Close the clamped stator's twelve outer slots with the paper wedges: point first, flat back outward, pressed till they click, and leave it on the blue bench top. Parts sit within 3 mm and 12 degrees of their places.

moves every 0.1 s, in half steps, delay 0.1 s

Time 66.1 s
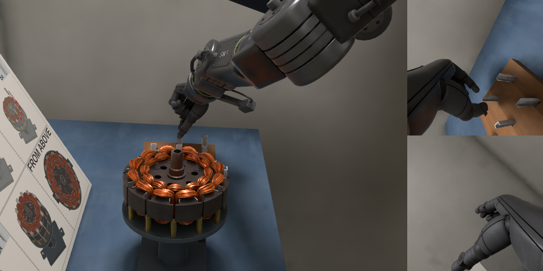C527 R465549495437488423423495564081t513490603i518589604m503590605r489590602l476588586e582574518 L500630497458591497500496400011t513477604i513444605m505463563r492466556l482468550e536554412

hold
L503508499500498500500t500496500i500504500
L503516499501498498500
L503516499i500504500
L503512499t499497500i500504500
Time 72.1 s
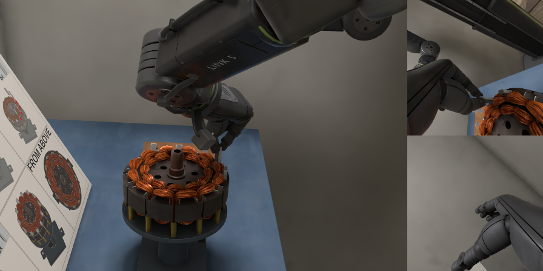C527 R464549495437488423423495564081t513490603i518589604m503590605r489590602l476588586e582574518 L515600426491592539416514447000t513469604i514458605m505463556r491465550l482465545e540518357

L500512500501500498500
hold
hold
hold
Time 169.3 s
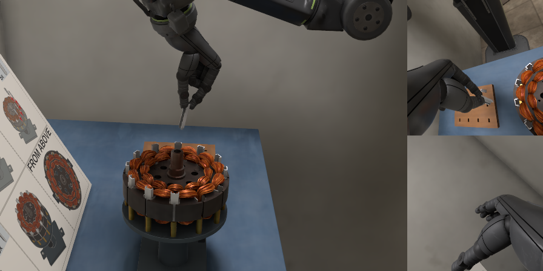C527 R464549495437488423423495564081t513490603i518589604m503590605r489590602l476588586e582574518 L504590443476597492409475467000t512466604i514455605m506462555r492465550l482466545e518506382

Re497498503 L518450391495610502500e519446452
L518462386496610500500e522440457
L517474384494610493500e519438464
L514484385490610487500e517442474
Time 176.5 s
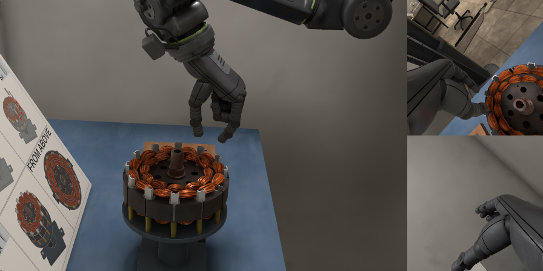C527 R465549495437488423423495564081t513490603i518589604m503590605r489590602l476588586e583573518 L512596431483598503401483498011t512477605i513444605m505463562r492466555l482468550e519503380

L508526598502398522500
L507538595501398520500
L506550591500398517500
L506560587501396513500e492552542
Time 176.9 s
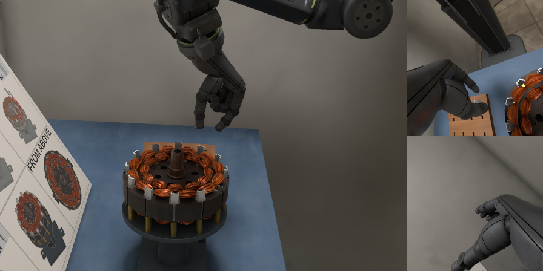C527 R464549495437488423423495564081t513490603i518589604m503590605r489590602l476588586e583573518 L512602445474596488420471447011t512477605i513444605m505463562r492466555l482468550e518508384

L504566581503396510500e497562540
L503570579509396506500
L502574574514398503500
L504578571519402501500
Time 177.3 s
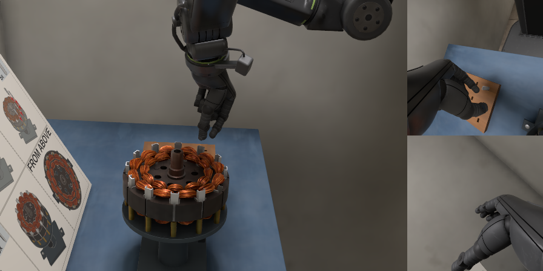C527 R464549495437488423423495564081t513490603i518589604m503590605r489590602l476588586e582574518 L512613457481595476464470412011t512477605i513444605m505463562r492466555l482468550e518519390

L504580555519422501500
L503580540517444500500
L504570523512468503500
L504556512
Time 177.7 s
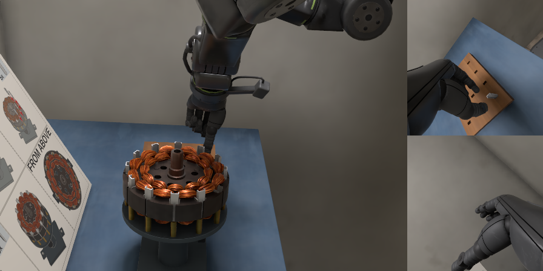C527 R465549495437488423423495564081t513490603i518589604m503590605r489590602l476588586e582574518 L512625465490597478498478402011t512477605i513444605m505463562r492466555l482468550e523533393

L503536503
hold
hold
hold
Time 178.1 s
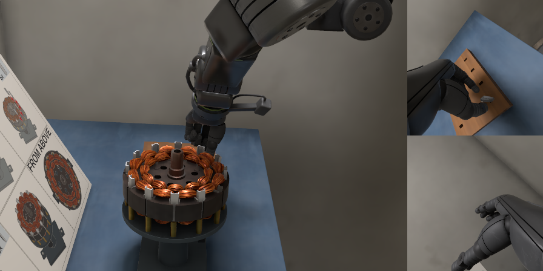C527 R464549495437488423423495564081t513490603i518589604m503590605r489590602l476588586e582574518 L512630465489597479500479402011t512477605i513444605m505463562r492466555l482468550e525537394

hold
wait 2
L502508501500498500500t500494500i500505500
L502516501500496500500
L502518501t500494500i500506500
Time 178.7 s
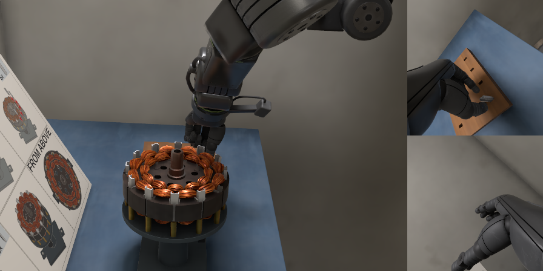C527 R464549495437488423423495564081t513490603i518589604m503590605r489590602l476588586e582574518 L512631465489597479501479402006t512474605i513447606m505463562r492466555l482468550e526538394

L504512501t500494500i501506500
L502506501t500494500i501506500
Lt500494500i501506500
Lt500494499i501506499
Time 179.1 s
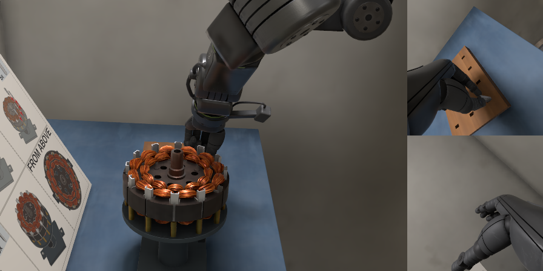C527 R464549495437488423423495564081t513490603i518589604m503590605r489590602l476588586e582574518 L512633465490597479502479402000t512467605i514453606m505463563r492466555l482468550e526539395

Lm500500499
Lt501493497i501507497m500500497r500500498l500500498
L503498499l501500498
L503486499t501492497i501508497m500500497r500500497
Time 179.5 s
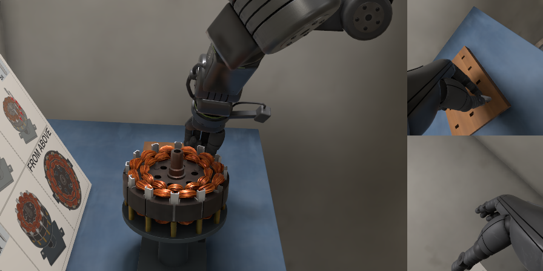C527 R464549495437488423423495564081t513490603i518589604m503590605r489590602l476588586e582574518 L512633465490597479502479402000t512466605i514455605m505463560r492466554l482467549e526539395

L503468499i501507498m500500497l501500498
L502444494r500500498
L502420484e483450463
L504396463501504498500t501493498m500500498r500499498l500499499
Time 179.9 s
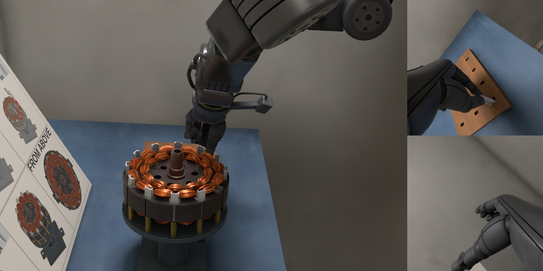C527 R464549495437488423423495564081t513490603i518589604m503590605r489590602l476588586e582574518 L512626465489597479502480402000t512466604i514455606m505463557r492466552l483467547e525535391

L504380441501516498500
L508382428501544498500
L508392426501574498500
L508402428501596498500r500499499l500499499
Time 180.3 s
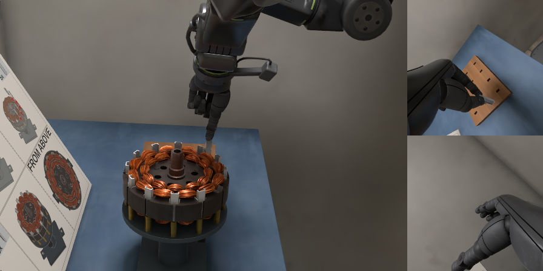C527 R465549495437488423423495564081t513490603i518589604m503590605r489590602l476588586e582574518 L513607454485597482483480404000t512466604i514455606m505463556r492466551l482467546e522518380

L505408433499606497500
L506416431496610499500
L509424428496612499500
L510438418496612500500
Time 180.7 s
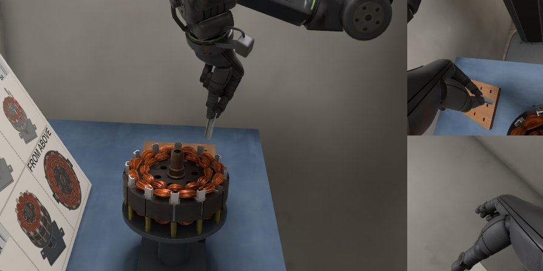C527 R464549495437488423423495564081t513490603i518589604m503590605r489590602l476588586e582574518 L513594443477597492432478430000t512466604i514455606m505463556r492465550l482466545e523505373

L509454409496612500500e521474465
L505472401497612497500e519478469
L505486396499612491500e516484476
Re498502499 L503498398497610480500e506492491
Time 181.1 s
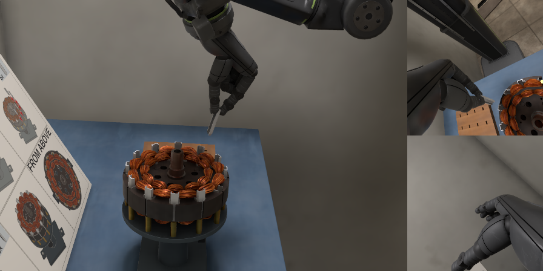C527 R465549495437488423423495564081t513490603i518589604m503590605r489590602l476588586e583573518 L514588428476597506404478483000t512466604i514455606m505463556r492465550l482466545e527502367

L502504399496604473500e496496505
L501514408491590468500e481490525
L501522418489572470500e476492533
Re497500501 L501530444490548477500
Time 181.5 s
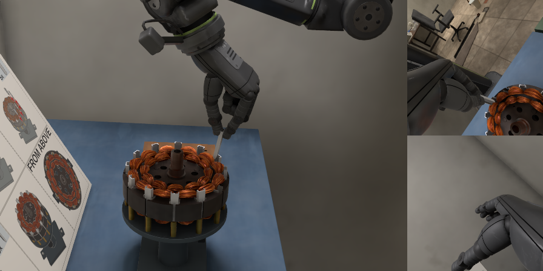C527 R464549495437488423423495564081t513490603i518589604m503590605r489590602l476588586e582574518 L515590413496599511406493534000t512466604i514455606m505463556r492465550l482466545e526500369

L500532468
L501524487
L501514496
hold
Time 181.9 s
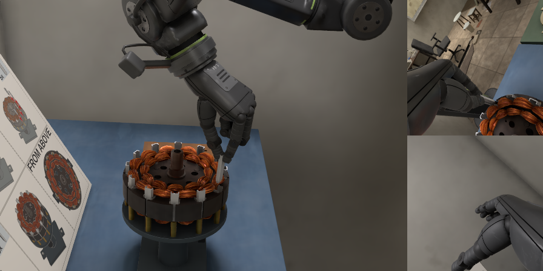C527 R464549495437488423423495564081t513490603i518589604m503590605r489590602l476588586e582573518 L515594409504600509410499545000t512466604i514455606m505463556r492465550l482466545e524502372

hold
hold
hold
L502500501497500497500
L499502504495498491500
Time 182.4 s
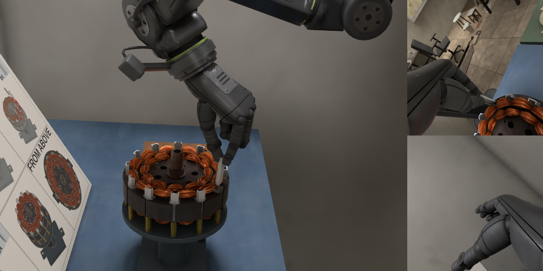C527 R464549495437488423423495564081t513490603i518589604m503590605r489590602l476588586e582573518 L515594409504600508411500545000t512466604i514455606m505463556r492465550l482466545e523502372

L498504506494498489500e484510528
L498506506
L499510502
L502512501
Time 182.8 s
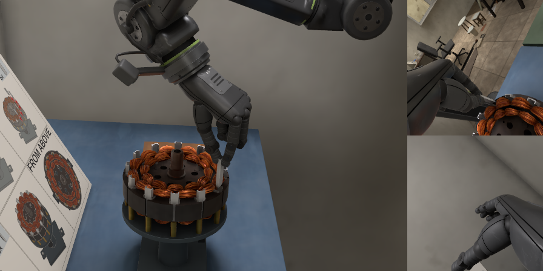C527 R464549495437488423423495564081t513490603i518589604m503590605r489590602l476588586e582573518 L514596409509599506410506544000t512466604i514455606m505463556r492465550l482466545e522503375

L502512501
L502512501
L502512501501500498500
L502514501499500497500
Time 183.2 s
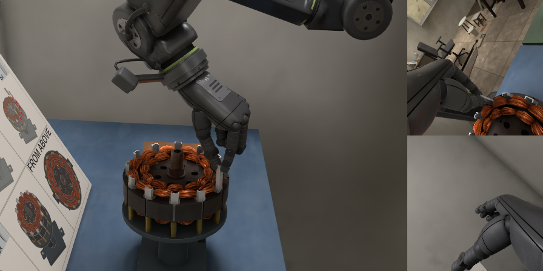C527 R465549495437488423423495564081t513490603i518589604m503590605r489590602l476588586e582573518 L515598409509599506410506544000t512466604i514455606m505463556r492465550l482466545e521505376

L501514503
L501514503
L501512503
L499512502498500499500
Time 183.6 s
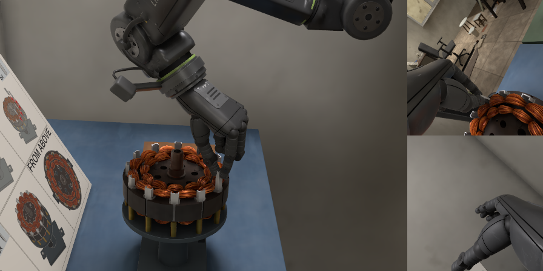C527 R464549495437488423423495564081t513490603i518589604m503590605r489590602l476588586e582573518 L514600409510599505410507544000t512466604i514455606m505463556r492465550l482466545e521507378

L501510503
hold
hold
L502500501
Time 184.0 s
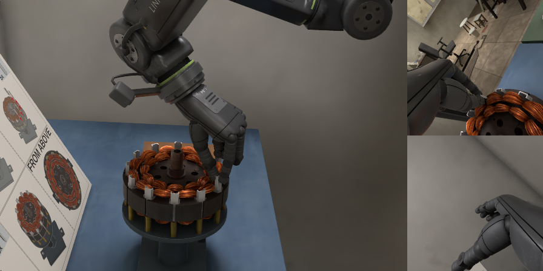C527 R464549495437488423423495564081t513490603i518589604m503590605r489590602l476588586e582573518 L514602409511599504410508544000t512466604i514455606m505463556r492465550l482466545e521508379

hold
hold
L502502501t501497499i501504499
L501506503501500498500t501500500i500501500
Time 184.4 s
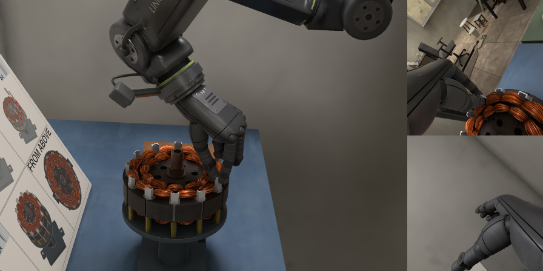C527 R465549495437488423423495564081t513490603i518589604m503590605r489590602l476588586e582573518 L514602409511599504410508544000t512466604i514454606m505463556r492465550l482466545e521508379

Lt500501500i500499500
Lt500502500i500499500
Lt500502500i500498500
L502496501t500503500i500497500
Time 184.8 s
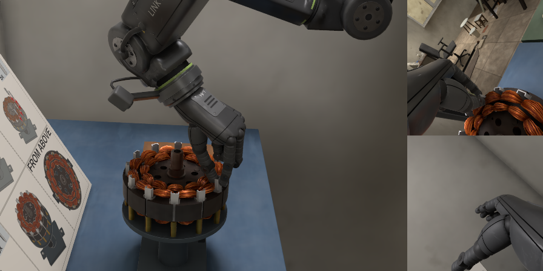C527 R464549495437488423423495564081t513490603i518589604m503590605r489590602l476588586e582573518 L514603409512599505410509544000t512468605i514452606m505463556r492465550l482466545e520509379

L502492501500500504500t500508500i499491499m500500502r500500502l500500501
L503486499502500505500t500509500m500501504r500502503l500502502
L508484497503500508500t500507500i499494499l500501503e503478486
L516486493505500509500m500500504r500501503l500501503
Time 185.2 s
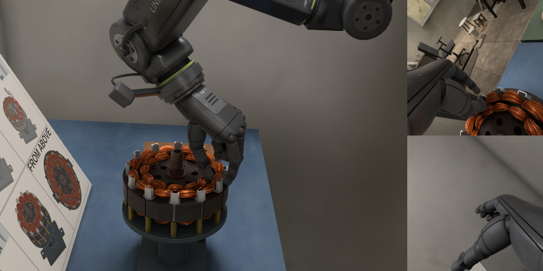C527 R464549495437488423423495564081t513490603i518589604m503590605r489590602l476588586e582573518 L514601409509599506410506544009t512476605i513445605m505464559r492466552l482467547e521507378

L523490490504500510500m500500502l500500503
L526494489504500510500m500500502r500500502
L523500492
L516504493r500500501
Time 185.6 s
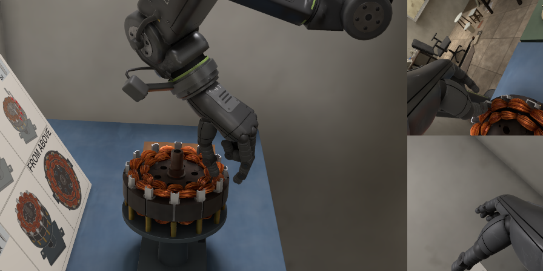C527 R465549495437488423423495564081t513490603i518589604m503590605r489590602l476588586e582573518 L517600408504600508410500544010t512477605i513444605m505464562r492467555l482467550e523505373

L510508497
L507512499
L506512500
L504512500
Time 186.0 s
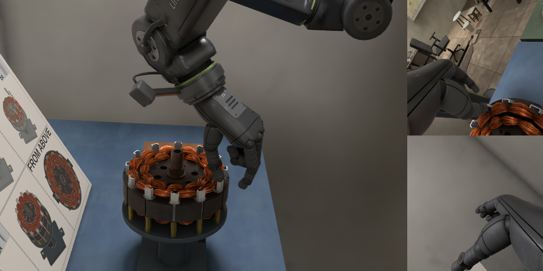C527 R464549495437488423423495564081t513490603i518589604m503590605r489590602l476588586e582573518 L518602407503600508410499544011t512477605i513444605m505464562r492466555l482467550e523505373

L504510500t501500500
hold
hold
hold
L504490500t501507500i500494500
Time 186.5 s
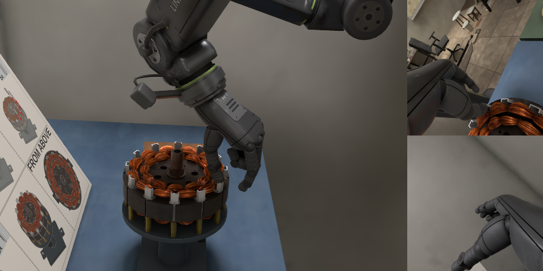C527 R465549495437488423423495564081t513490603i518589604m503590605r489590602l476588586e582573518 L518602407503600509410499544011t512477604i513444605m505464562r492466555l482467550e524506373

L504474500501496498500t502514500i500488500
L504448500502478501500t502519499i500486500
L503428497501456503500t500512500e530458452
Re497498501 L503424488501434507500t499504500e548456433
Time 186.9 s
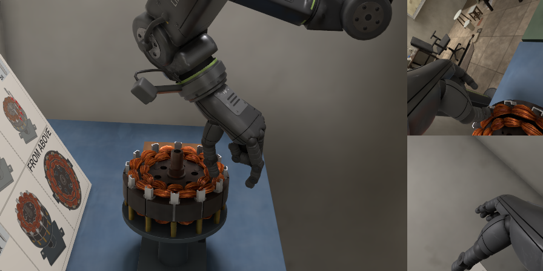C527 R464549495437488423423495564081t513490603i518589604m503590605r489590602l476588586e582573518 L519598407502600509408499538031t514492604i513432605m505464562r492466555l482467550e526502368

L501430477501416509500e562464421
L500442463501406509500e582470414
L498452452501400509500e594490411
L495464442501400509500t500499500e606502413
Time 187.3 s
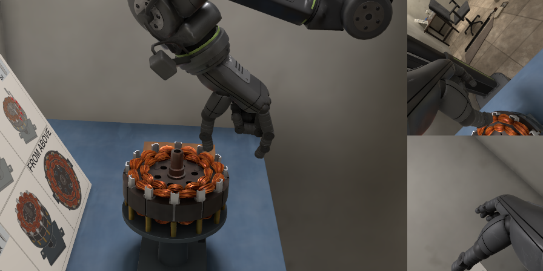C527 R465549495437488423423495564081t513490603i518589604m503590605r489590602l476588586e582573518 L518587403493599508400493493034t512493604i513429605m505464562r492466555l482467550e538497355

L495472438499400508500e612514425
L496476436497402507500e610514435
L495478438495408507500e603512447
L496482447496430505500
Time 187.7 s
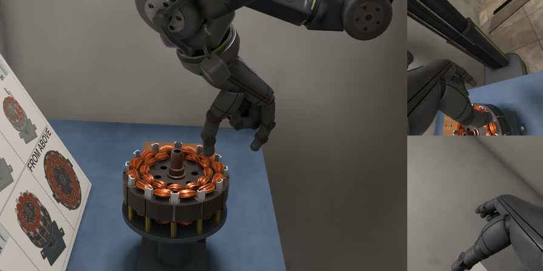C527 R465549495437488423423495564081t513490603i518589604m503590605r489590602l476588586e582573518 L517582392485599501420489442033t513492604i513429605m505464562r492466555l482467550e556499343

L496486457497454503500
L498490473
hold
hold
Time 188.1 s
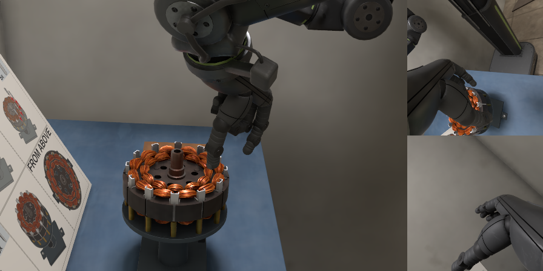C527 R465549495437488423423495564081t513490603i518589604m503590605r489590602l476588586e582573518 L516580385484599496437487423033t513492604i513429605m505464562r492466555l482467550e563499340

hold
hold
hold
hold
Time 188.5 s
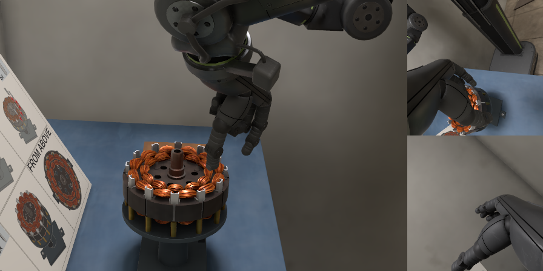C527 R464549495437488423423495564081t513490603i518589604m503590605r489590602l476588586e582573518 L516580385484599496438487423033t513492604i513429605m505464562r492466555l482467550e564499340

hold
hold
hold
hold
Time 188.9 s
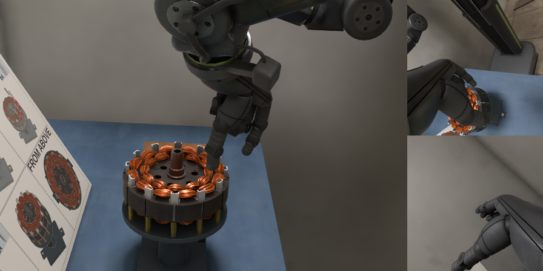C527 R464549495437488423423495564081t513490603i518589604m503590605r489590602l476588586e582573518 L516580385484599496438487423033t513492604i513429605m505464562r492466555l482467550e564499340

done
